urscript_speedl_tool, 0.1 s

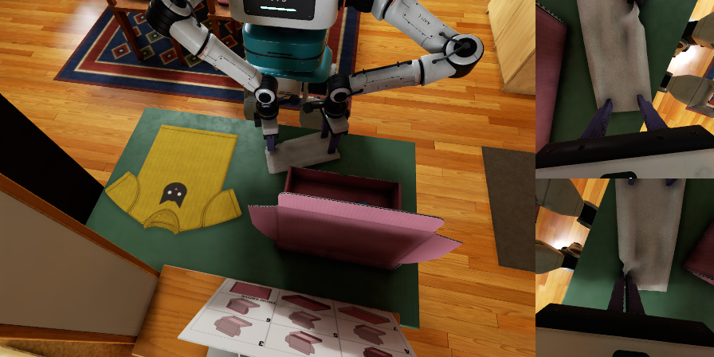R -33 889 625, 1 100 -4, 11 -4 -99, 5. L 167 888 631, 0 100 1, -27 0 96, 58. Base. Camera 903, -4 87 49, 100 5 0

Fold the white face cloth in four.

speedl(in_tool([-0.001, 0.003, -0.010, 0.00, 0.00, 0.00]), a=5) # right
rq_move(254) # right
speedl(in_tool([0.000, 0.000, 0.000, 0.00, 0.00, 0.00]), a=5) # left
rq_move(140) # left
set_base([0.000, 0.000, 0.00])
